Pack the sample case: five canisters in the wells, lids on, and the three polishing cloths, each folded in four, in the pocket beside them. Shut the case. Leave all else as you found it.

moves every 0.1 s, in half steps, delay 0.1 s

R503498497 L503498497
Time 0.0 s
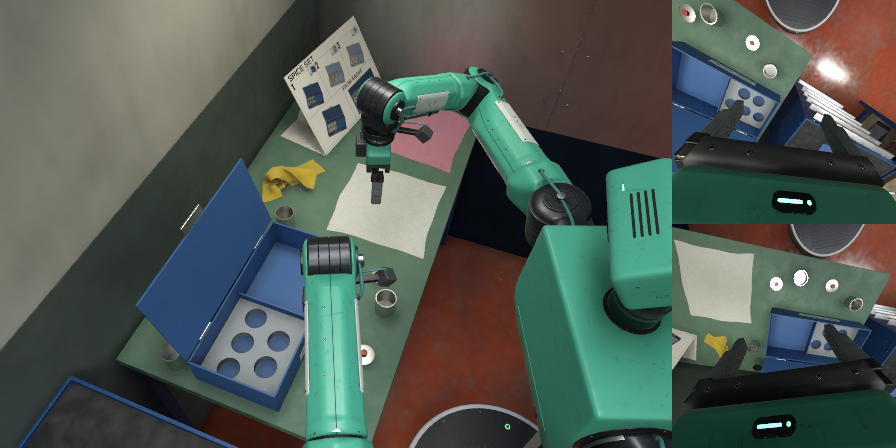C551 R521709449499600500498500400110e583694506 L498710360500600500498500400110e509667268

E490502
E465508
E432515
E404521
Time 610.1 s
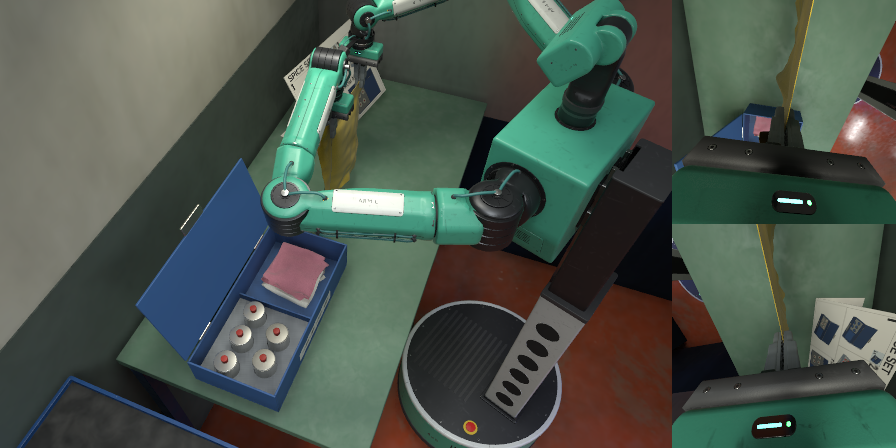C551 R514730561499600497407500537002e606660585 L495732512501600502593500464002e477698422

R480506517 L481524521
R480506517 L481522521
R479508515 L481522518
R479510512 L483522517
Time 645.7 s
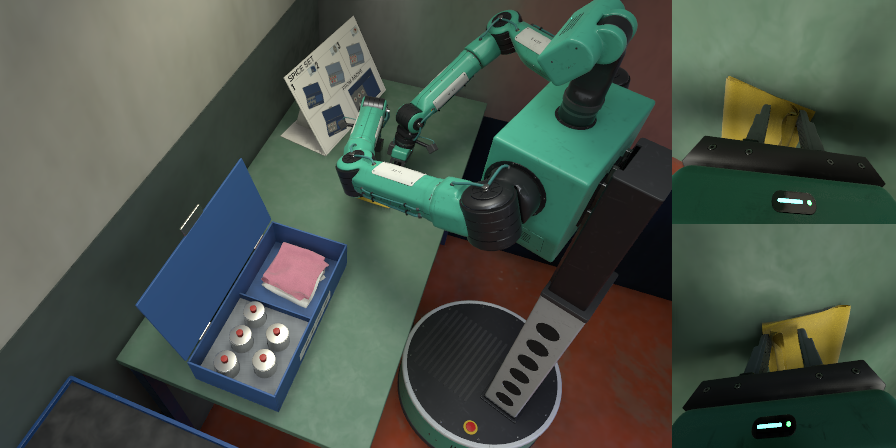C551 R546811545484595473465469411038e625714602 L521812556490595470534531589038e515738482

R502498499506500498500 L500498497506500498500
R500496497505500497500 L500498497506500498500
R500498497505500497500 L500498497506500498500
R500498497506500498500 L500498497506500498500
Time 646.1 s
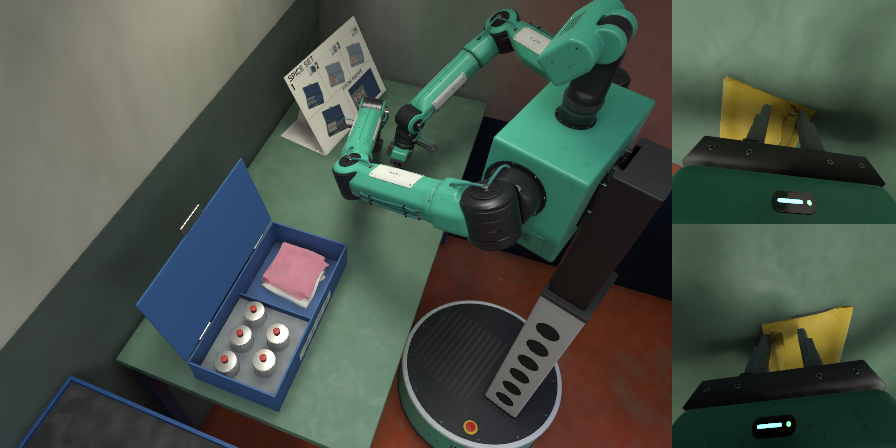C551 R546811545486596477465474410038e623713601 L521812556492596475535526590038e513738480

R500498497506500498500 L499498496506500498500
R500498497506500498500
R500498497506500498500 L500496497505500497500
L500496497505500497500
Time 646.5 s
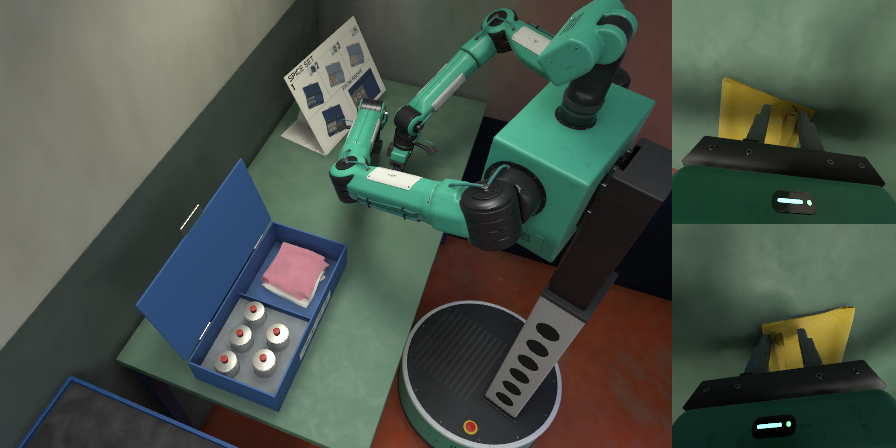C551 R546811545488597481464478409038e621712601 L521811556493597478535523591038e511739478

R500498497504500499500 L500498497506500498500
R500498497506500498500 L502498496506500498500
R500496497505500497500
R500498497503500498500 L500498497502500499500
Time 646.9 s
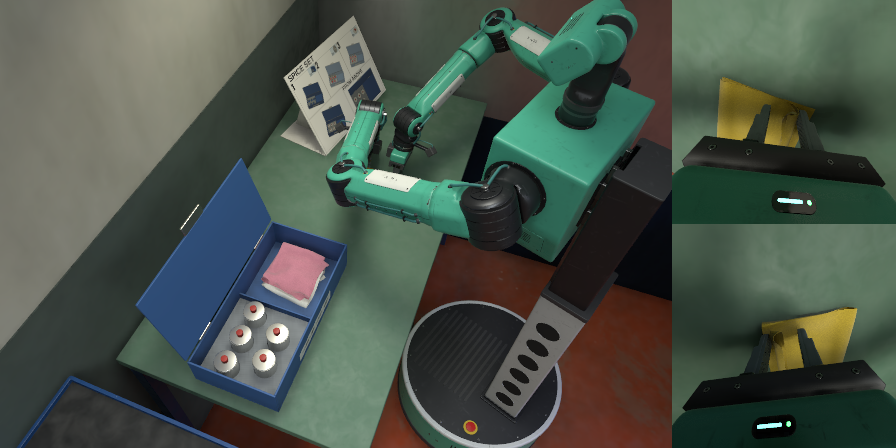C551 R546811545489598485464482408038e619711600 L521811556495598482536518592038e509739476

L502498499502500499500
hold
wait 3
R499498496 L499498496
L498498494
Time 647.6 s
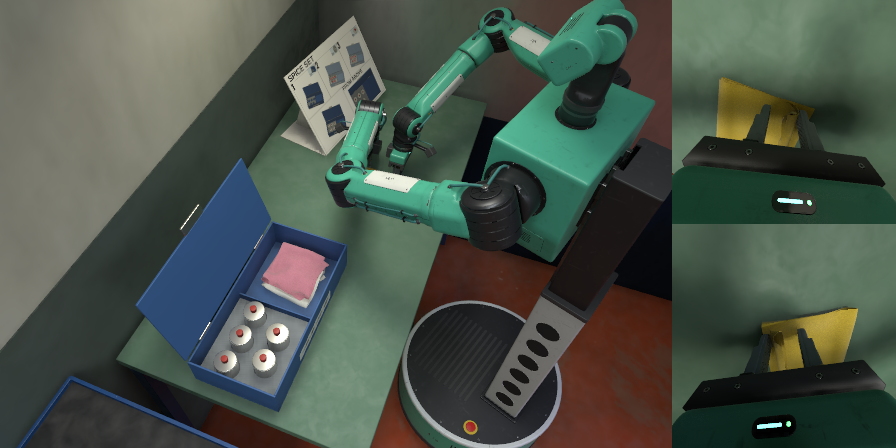C551 R546811545490598485464483408038e619711600 L521811556496598483536518592038e509739475

hold
R500496497
hold
hold
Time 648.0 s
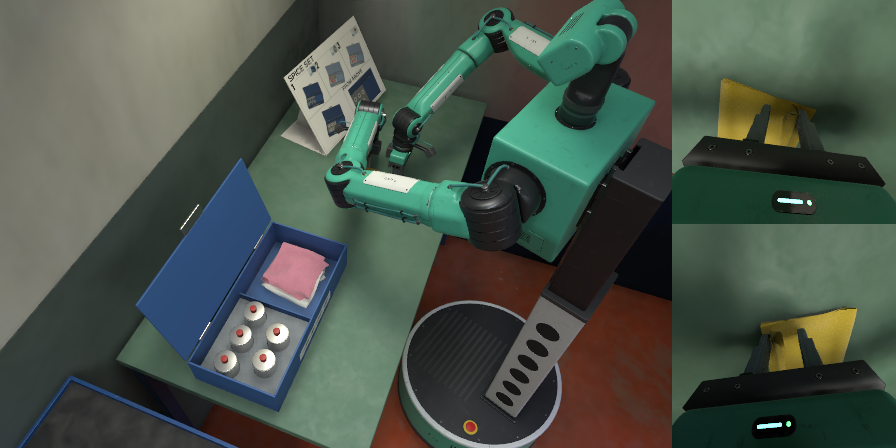C551 R545811544490598485464483408038e618711599 L521811555496598483536518592038e508739475

R501502502508500497500 L503500500509500499500
R503504505517500493500 L505504504518500494500
R503506505525500490500 L503506505525500490500
R505506507527498490500 L503504508526500489500
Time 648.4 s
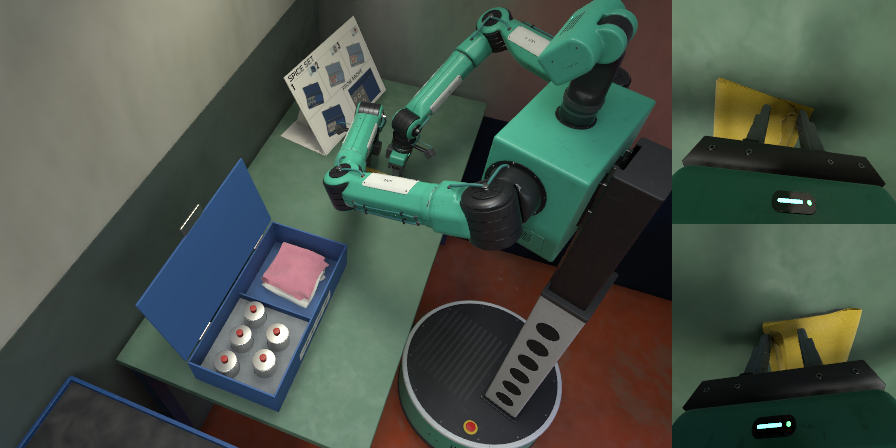C551 R546811545492599491464489407038e615710598 L522812556497599489536511593038e507740472

R506502513521500492500 L506502513521500492500
R510500517512500496500 L509500516512500496500
R509500520506500498500 L511500519
R511500522 L511498522502500499500
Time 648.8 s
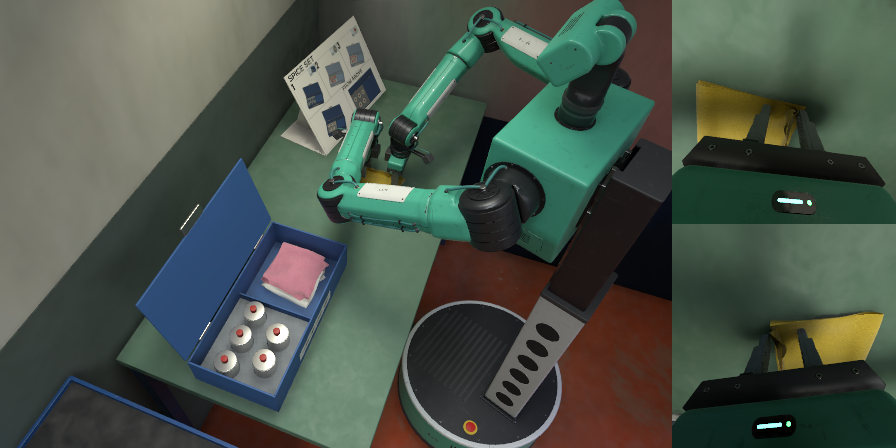C551 R547812548497600506464505407038e610708595 L522813559503600504536495593038e504743466

R509498520 L509498520
R510498517 L508498519
R510498517 L508498519
R508498519502500499500 L511496519502500499500
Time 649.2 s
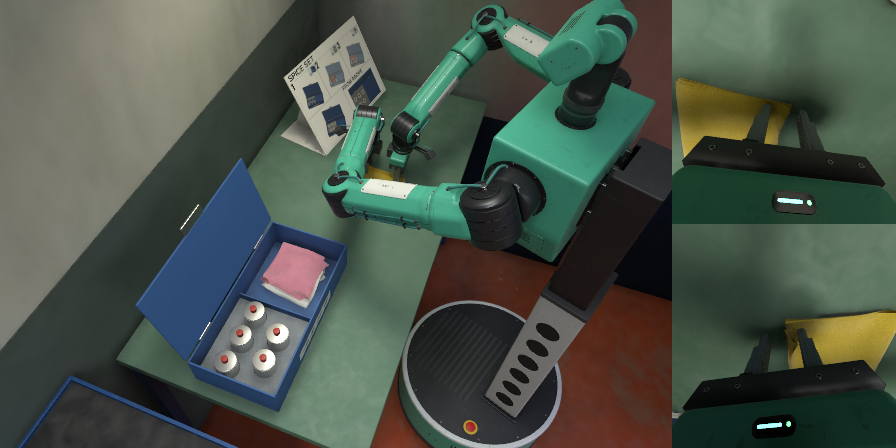C551 R549812553498600507464506407038e612707597 L524813564504600505536494593038e507743471

R509498520 L508498519
R509496520 L508496519
R508488514498500501500 L508486514
R507476510 L505474511500500503500
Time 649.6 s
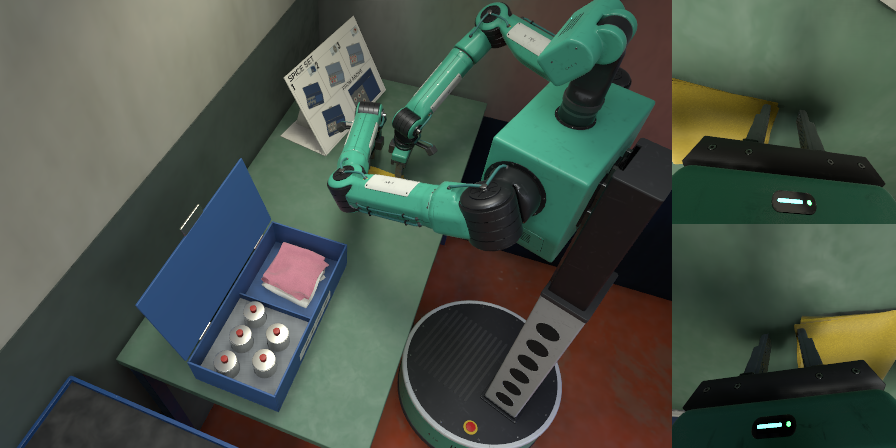C551 R550812557498600508464507407038e616706599 L526813568505600505536494593038e510742475

R503460505497500502500 L505458507495500503500
R501448502492500503500 L504448502492500503500
R502450499492500503500e519472509 L500450500494500502500
R502462499494500502500 L502462499494500502500
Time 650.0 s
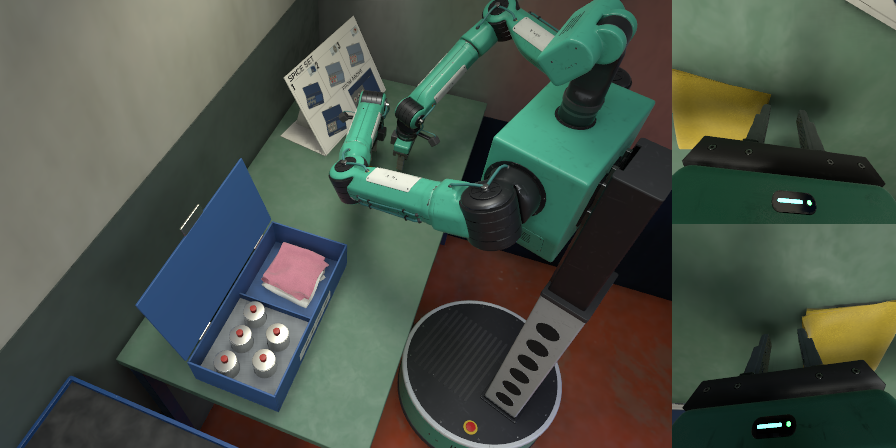C551 R551804559497600504464503407038e621702601 L527805571503600502536497593038e511738478

R499478498 L502478499
R500492500 L500492497
hold
hold
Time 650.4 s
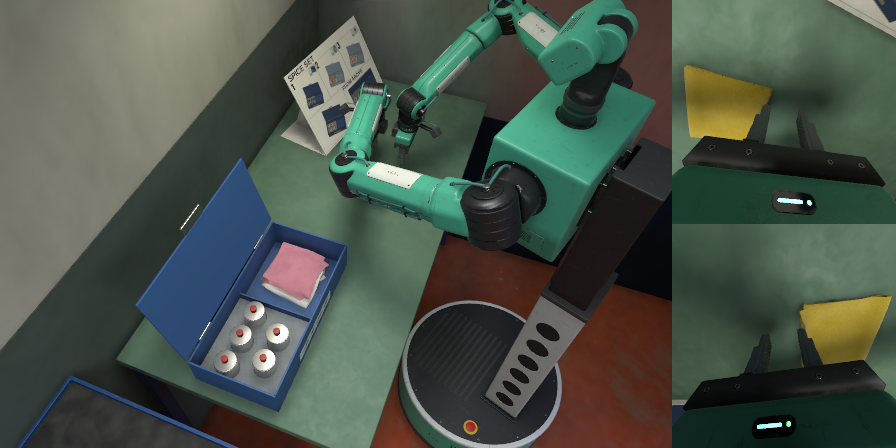C551 R551799560496600501464500407038e623698602 L527800571502600499536500593038e511735480

R507494500500502500500 L500498497500500500508
R516488506500506500500
R528480515501512502500 L501498492
R538472522501516502500 L500496483
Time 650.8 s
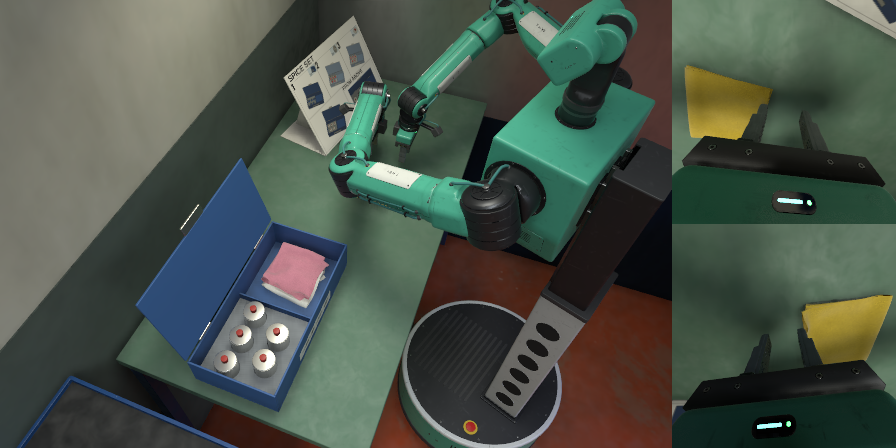C551 R552799560496600501463500407038e625698603 L527800571502600499536500593046e511735480

R545466525500518500500 L498496472501502502500
R546464526500520500500 L497494465
R540462528499522498500 L495494459500502500500
R536458531498524497500 L493494456500504500500
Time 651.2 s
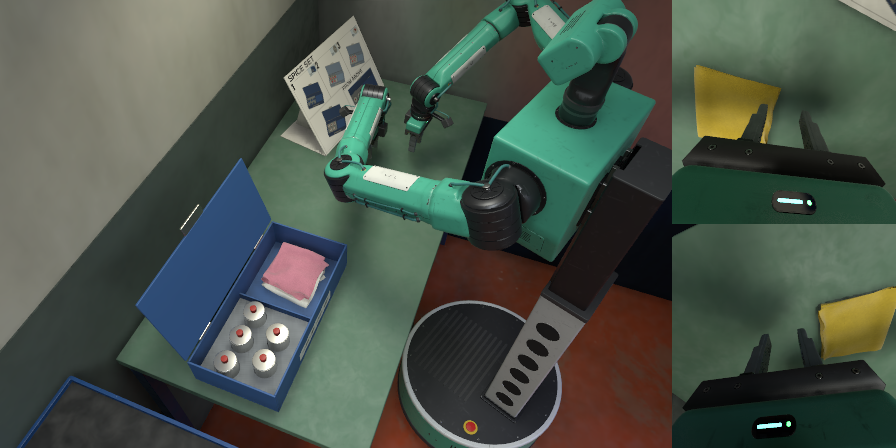C551 R562792567495600502450500414038e637694607 L527799566501600500537500593046e507736475

R533456533498528497500 L493494456
R532454531498530497500e544476503 L496494456501502502500
R530454532498530497500 L496494456501502502500
R528458529499526496500 L495494455500502500500
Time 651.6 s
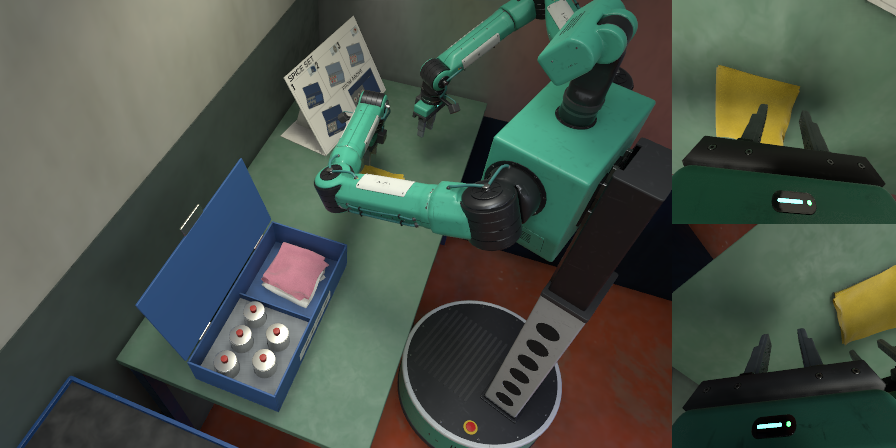C551 R569783574497600501433499426038e649689608 L525798557500600500539500592046e501736467

R519470521499520496500 L495496455500504500500
R511480512499512498500 L498502455
L499506457502504499500
R502496499500502500500 L500510456503504498500
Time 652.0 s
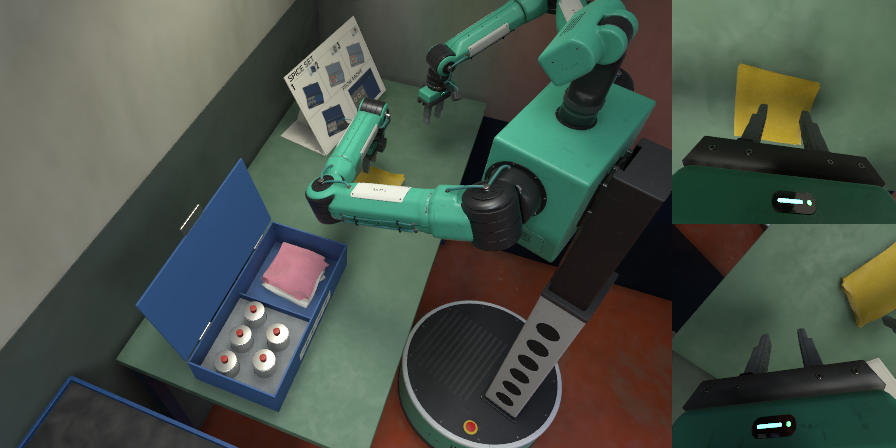C551 R574776580499600500423500437038e656686608 L525798548500600501541500591046e496737459

L499512454503504498500
L499514454502504499500
L500514456502506499500
L502514457503506498500
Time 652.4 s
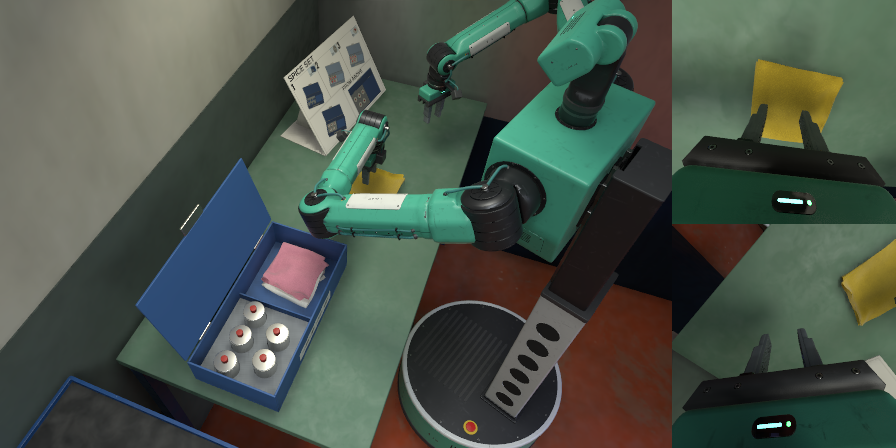C551 R574776580499600500422499438038e657686609 L524801539501600503544497590046e493739450

L502512457503504498500
L501512460503504498500
L499508471
L501504480
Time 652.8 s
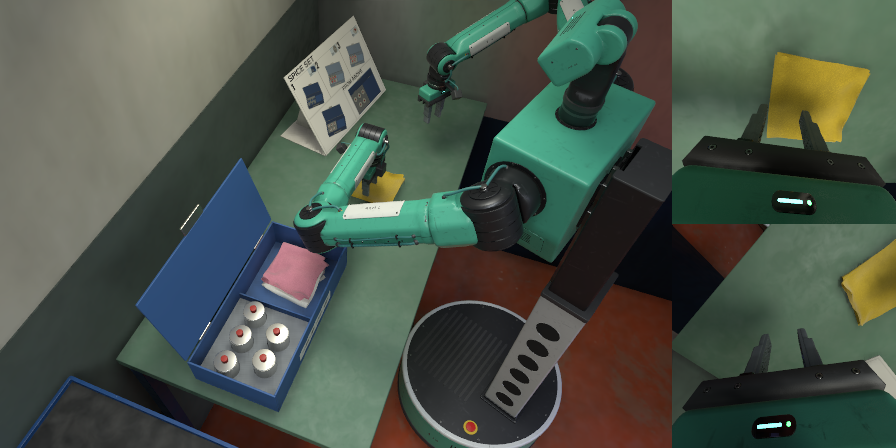C551 R574776580499600500422499437038e657686608 L524804530502600505547494588046e490741441

hold
hold
hold
L500504497
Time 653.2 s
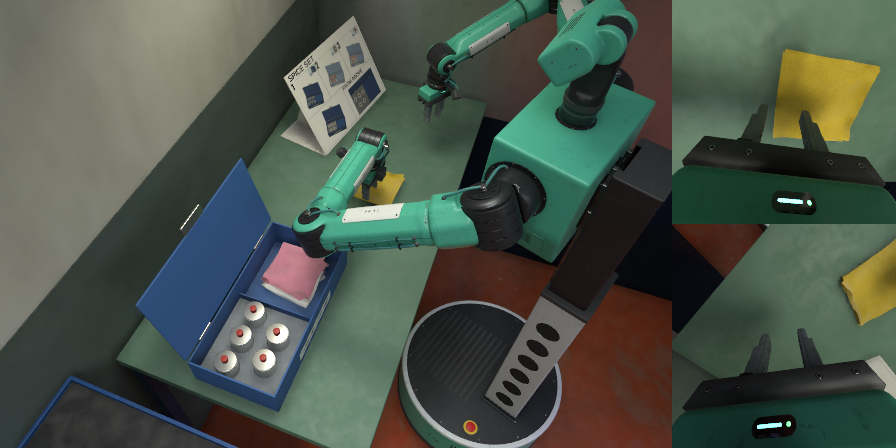C551 R574776580499600500422500437038e657686608 L524805528502600505547494588046e490741439

L502512499
L503520500
L504526502
L502526503
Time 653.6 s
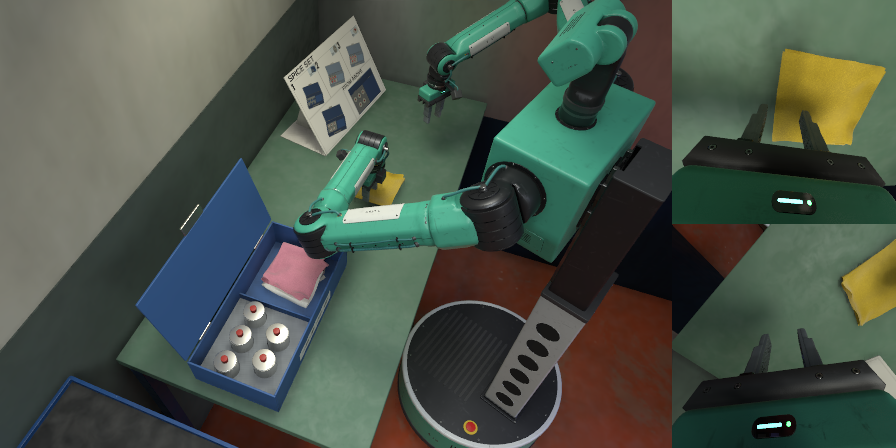C551 R574776580499600500422500437038e657686608 L525808528503600505547494588046e491742439

L501522502
L502518499
L502514499
L502510499
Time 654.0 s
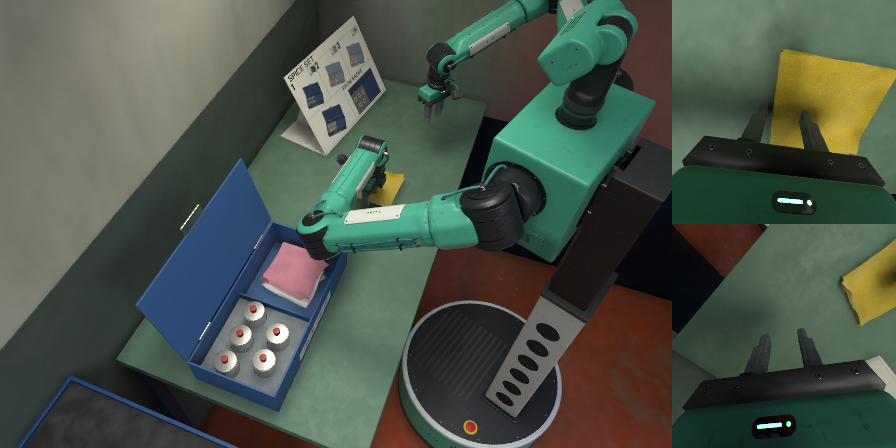C551 R574776580499600500422500437038e657686608 L525813529502600505547494588046e492745439

L500508497
L500506497
L500506497
hold
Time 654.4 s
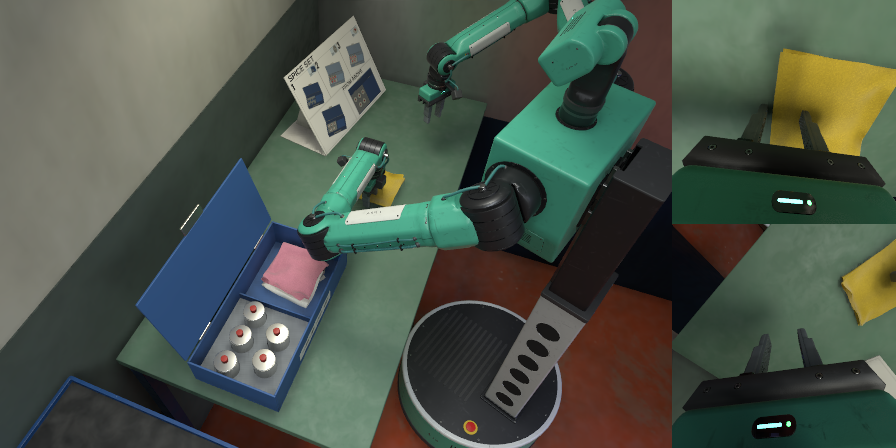C551 R574776580499600500422499437038e657686608 L525815529502600505547494588046e493746440

hold
L502506499502500499496
L503506500502500499492
L503506505
L505506507503502498494
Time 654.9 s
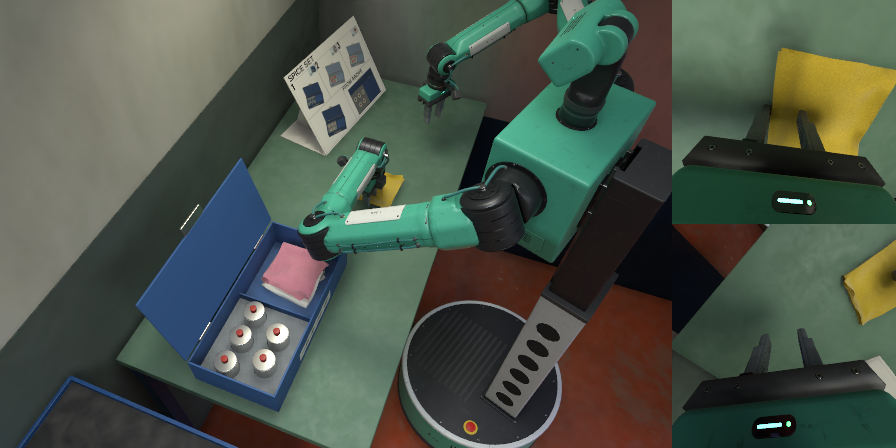C551 R574776580499600500422500437038e657686608 L525815529502600505547495588039e493746440

hold
L503506505503500498495
L505506507
L505506507502500499495
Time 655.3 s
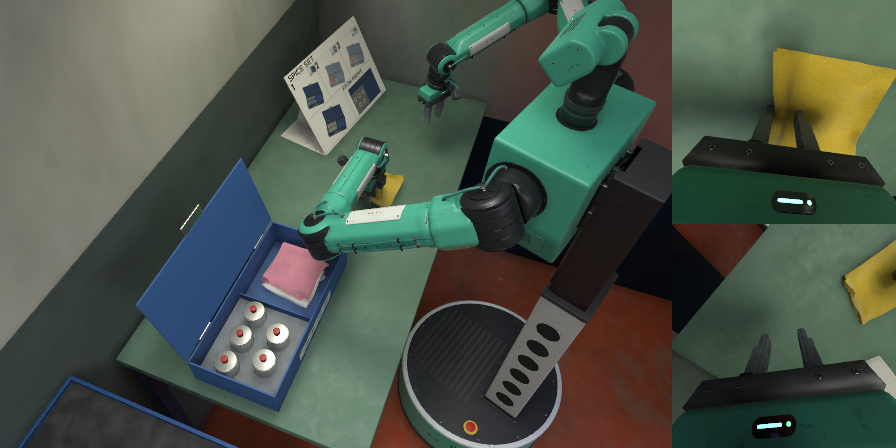C551 R574776580499600500422500437038e657686608 L525815529503600505548494588030e493746440

L506506508
L506506505503500500495
L505506504
L504506502502500499495
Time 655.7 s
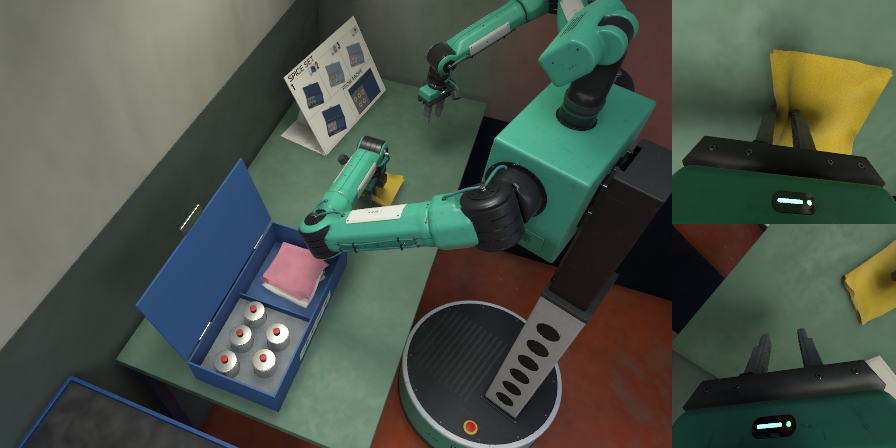C551 R574776580499600500422500437038e657686608 L526815531503600506548494588022e493746441

L505506504
L505506504502500499493
L505506504
L504506502500500500493
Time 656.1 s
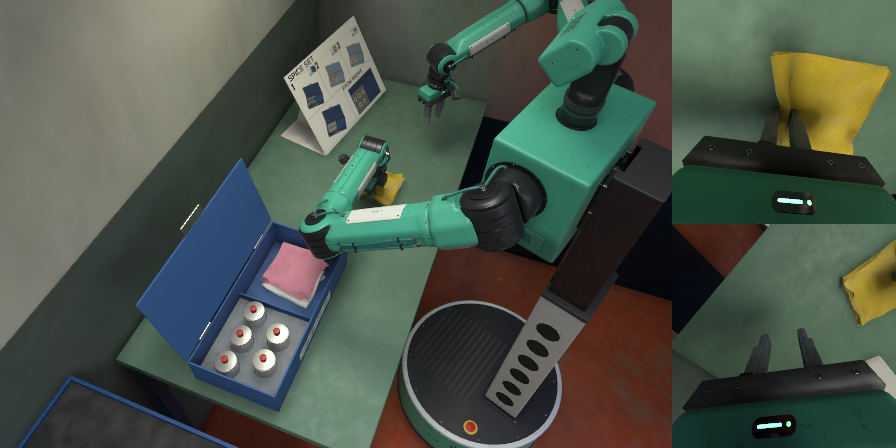C551 R574776580499600500422500437038e657686609 L526815532503600507547493588015e494746442

L504506502500500500493
L505506504502500499494
L505506504502500499494
L504506502500500500495
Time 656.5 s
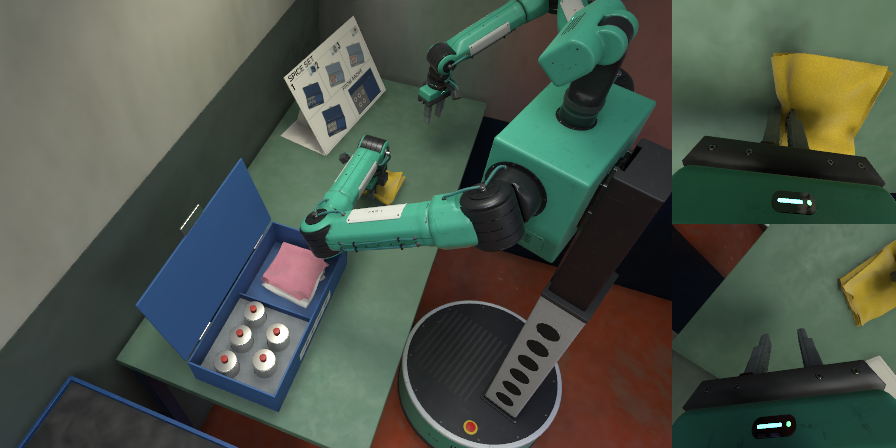C551 R574776580499600500422500437038e657686608 L527815533504600508547491588010e494747442

L503506500500500500495
L502504499500500500495
hold
hold
L500502497
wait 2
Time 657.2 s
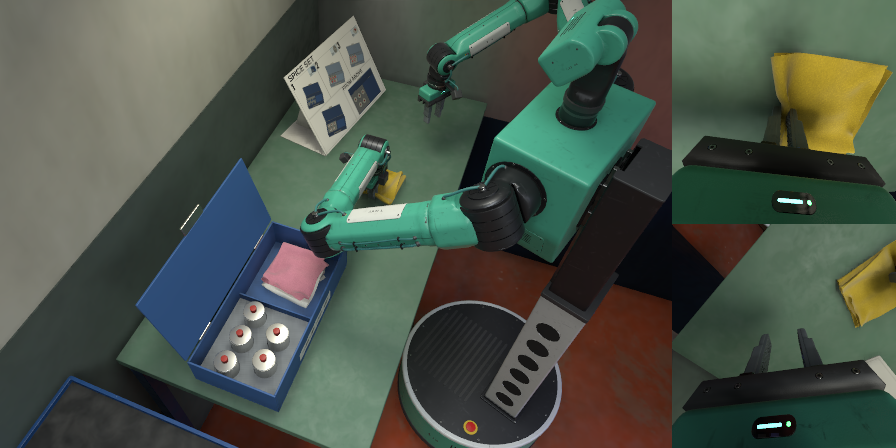C551 R574776580499600500422500437038e657686608 L527814533504600508547491588010e494747443

L500502497500500500514
L500502497500500500508
L500502497
hold
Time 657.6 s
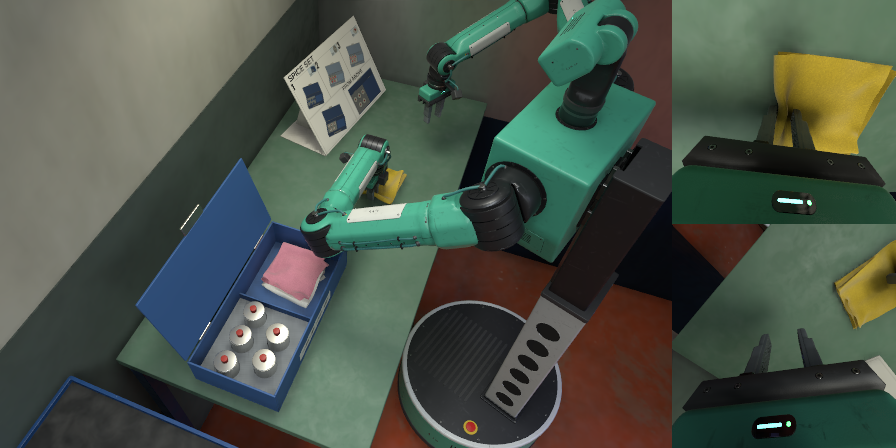C551 R574776580499600500422499437038e657686608 L527815533504600508547491588018e494747443

L500500497502500499500
L500498497509500496500
L500494497517500490500
L500494497521500488500
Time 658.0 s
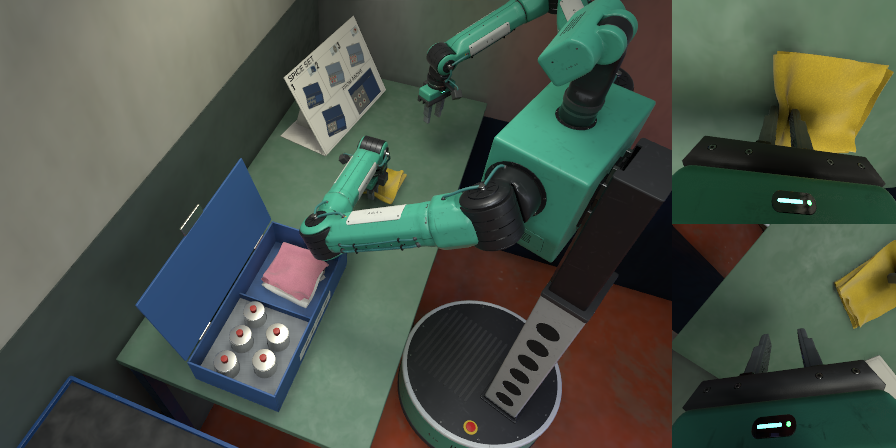C551 R574776580499600500422499437038e657686608 L527814533506599512547486587018e494747441

L500494497524500488500
L500494497525500487500
L500494497525500487500
L502494499525500487500
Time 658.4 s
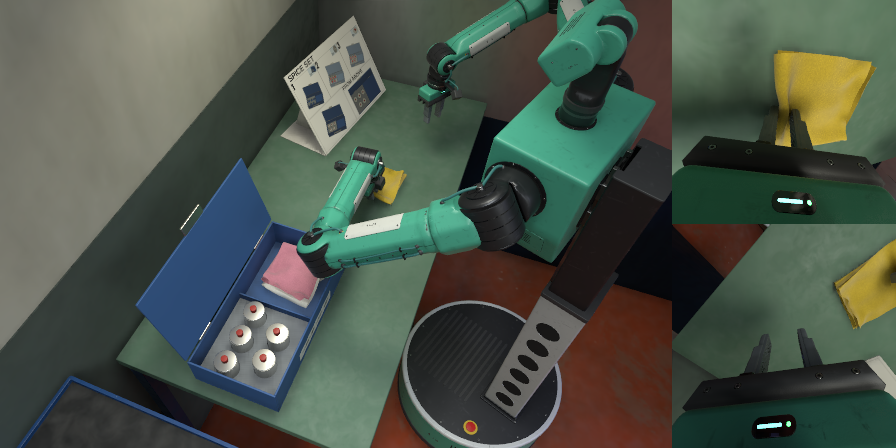C551 R574776580499600500422499437038e657686608 L527813533515594529545467583018e493749430

L502494499524500488500e500506458
L500496497514500492500
hold
R502498499
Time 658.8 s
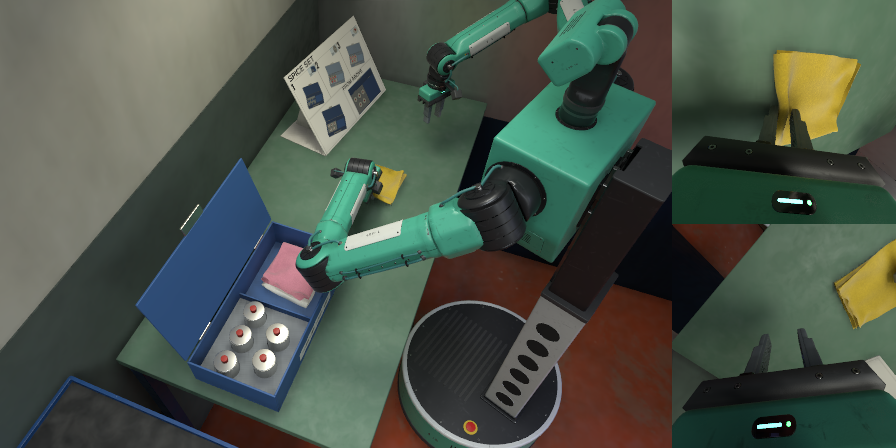C551 R574776580499600500422500437038e657686608 L527813533522588542542453578018e493751422

hold
hold
L500498497500500500482
hold
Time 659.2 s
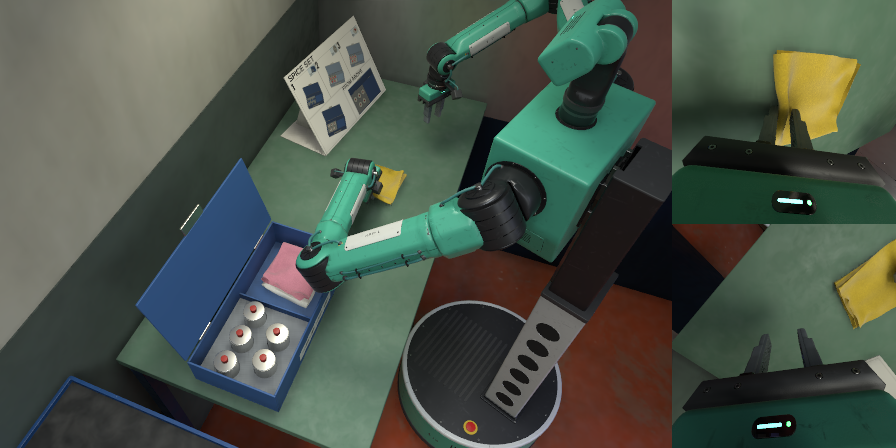C551 R574776580499600500422500437038e657686608 L527813533522588541542453578018e493751421

hold
hold
L500504497
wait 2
L500500497496500501500
L502494499492500503500
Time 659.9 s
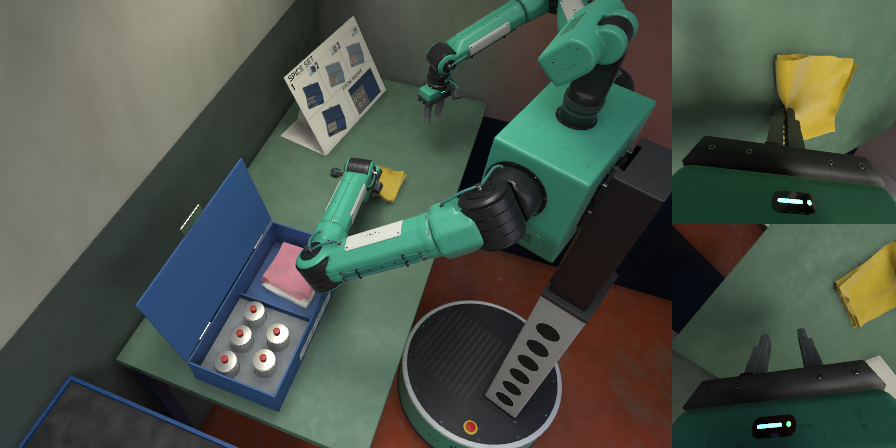C551 R574776580499600500422500437038e657686608 L527812533522588542542453577003e493751421

L504486502487500506500
L505480504486500508500
L506474505486500508500
L505470507484500509500
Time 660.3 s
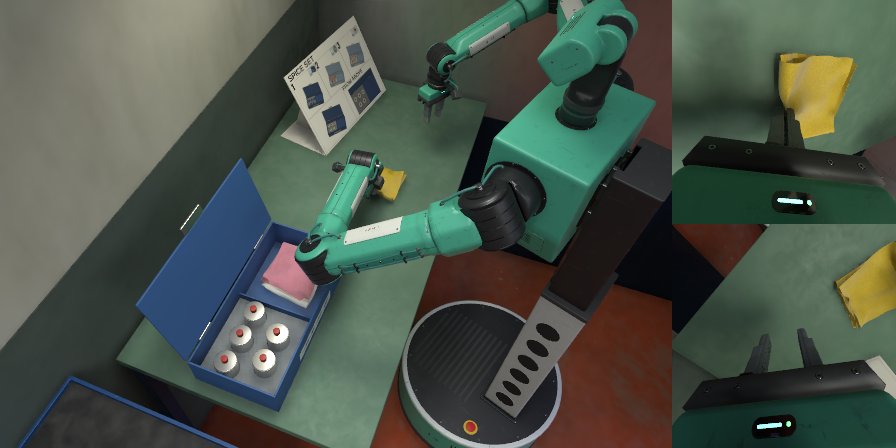C551 R574776580499600500422500437038e657686608 L528810534519592535544460581003e492749426

L507466510484500509500
L509464513484500509500
L510462515484500509500
L509462513484500509500
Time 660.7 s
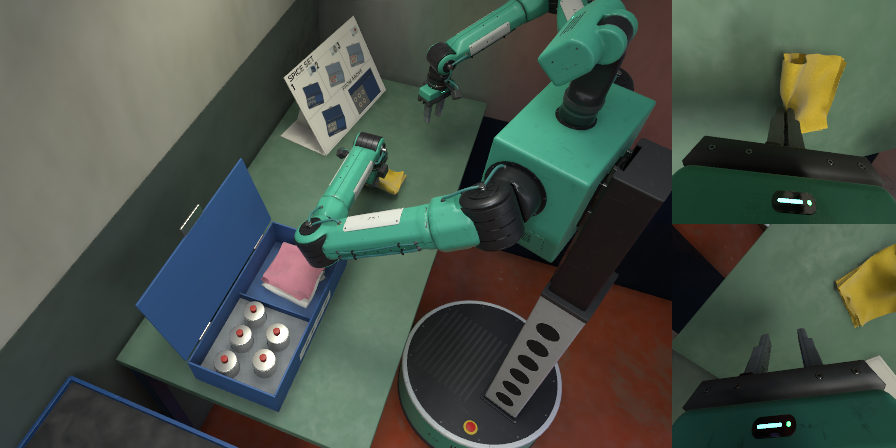C551 R574776580499600500422500437038e657686608 L529803537513596524546473585003e491745436

L509462513484500509500
L509462513486500508500
L508460511486500508500
L504460509489500508500
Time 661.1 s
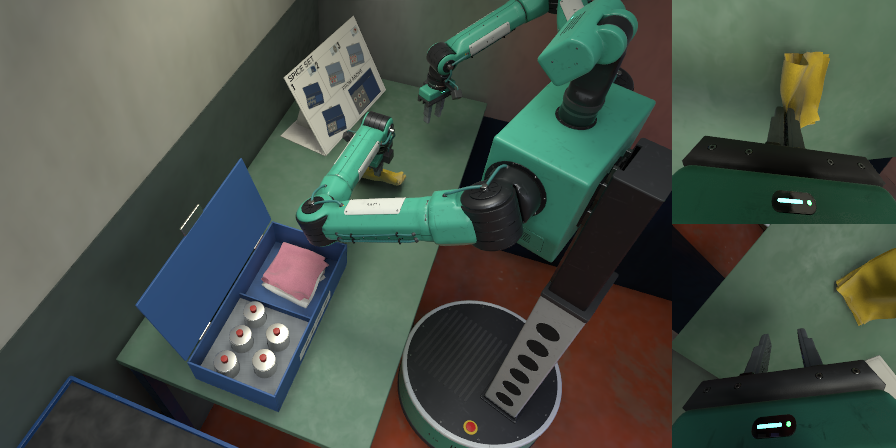C551 R574776580499600500422500437038e657686608 L531796540507599514547484587003e492739447

L497458500490498507500
L490458490492496503500
L487456485496494501500
L484456482497494502500
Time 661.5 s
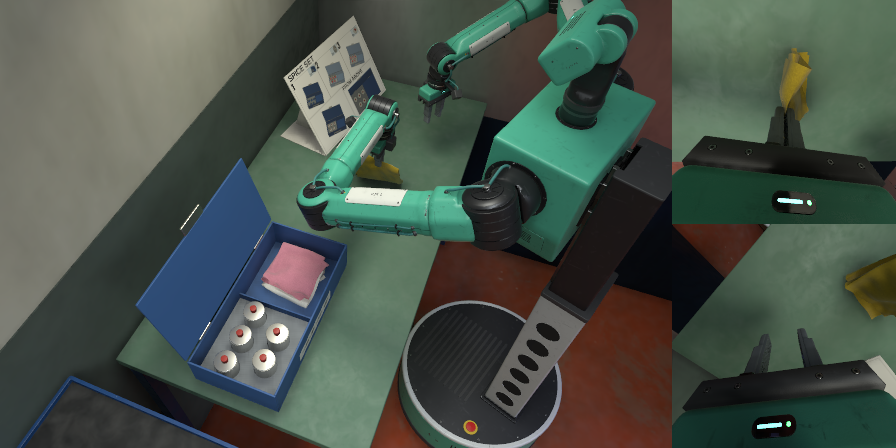C551 R574776580499600500422499437038e657686608 L531786541502600505546495589003e492734453

L483452483497494502500
L484454484496496501500
L486456483496496501500
L486458483497494502500
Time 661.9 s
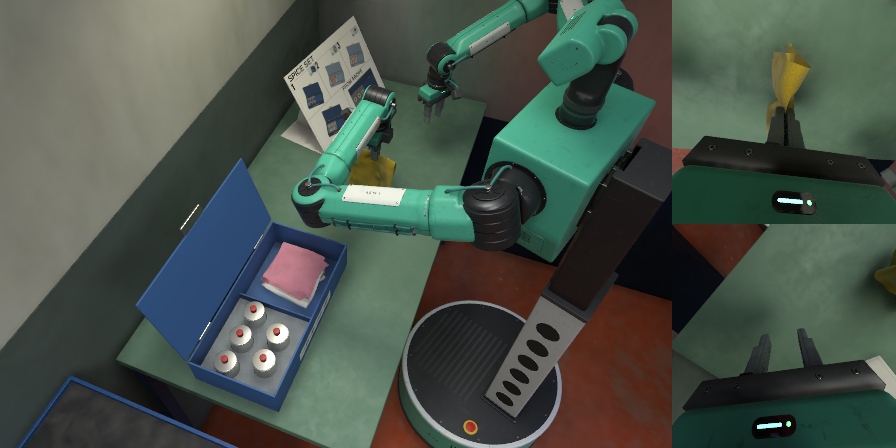C551 R574776580499600500422500437038e657686608 L528778538501600503543497590003e489729452

L487464485497494502500
L492474489
L497486492
hold
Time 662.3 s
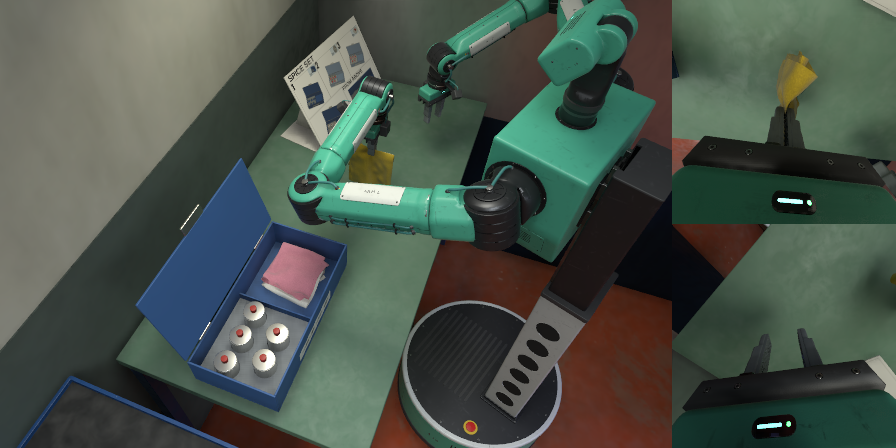C551 R574776580499600500422500437038e657686608 L525769535500600500539500592003e488725450

hold
hold
hold
hold
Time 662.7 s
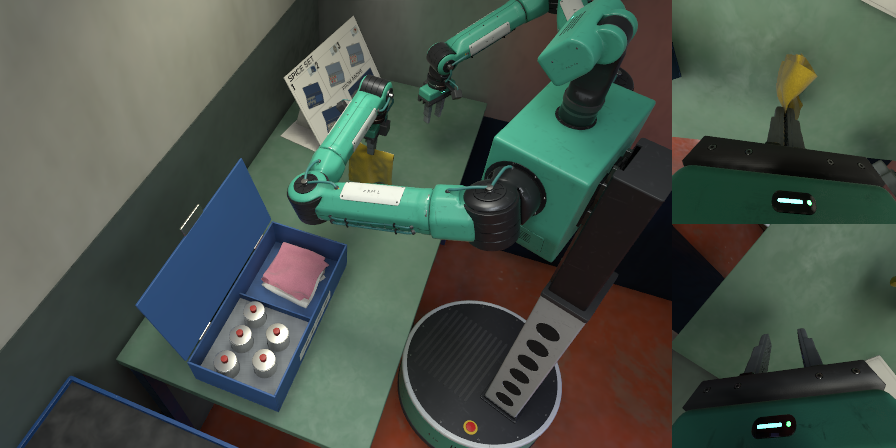C551 R574776580499600500422500437038e657686609 L525769535500600500539500592003e487725450

hold
hold
hold
hold
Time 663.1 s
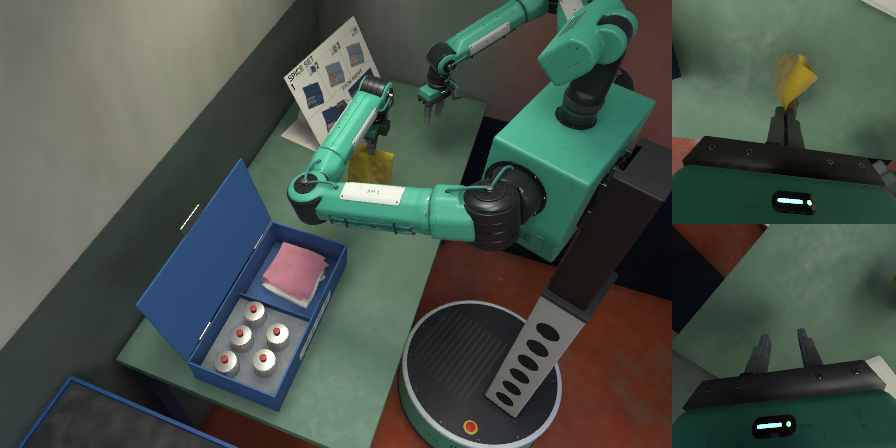C551 R574776580499600500422500437038e657686609 L525769535500600500540500592003e487725450

hold
hold
hold
hold
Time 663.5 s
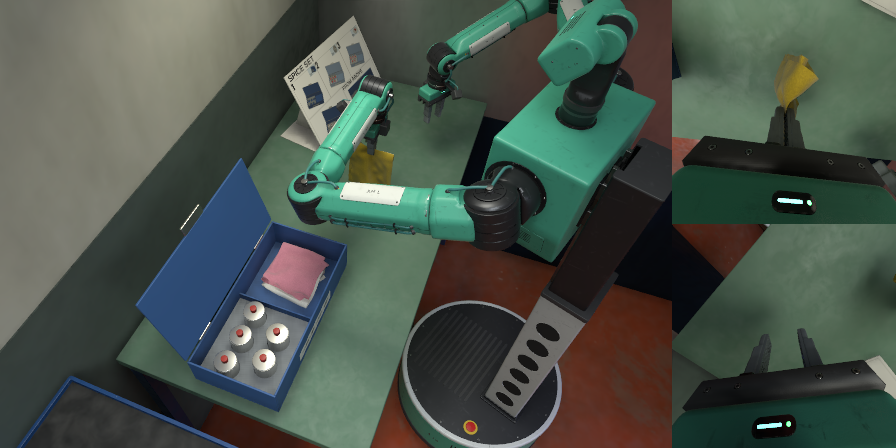C551 R574776580499600500422499437038e657686609 L525769535500600500540500592003e487725450

hold
hold
hold
hold
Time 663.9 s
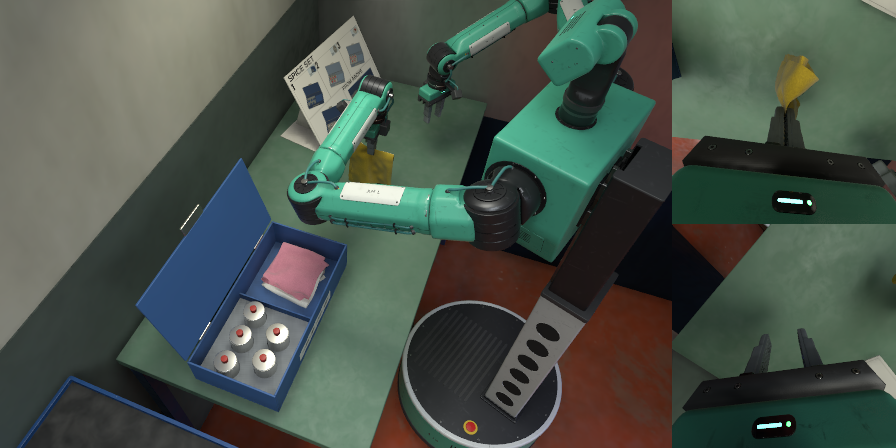C551 R574776580499600500422500437038e657686609 L525769535500600500540500592003e487725450

hold
hold
hold
hold
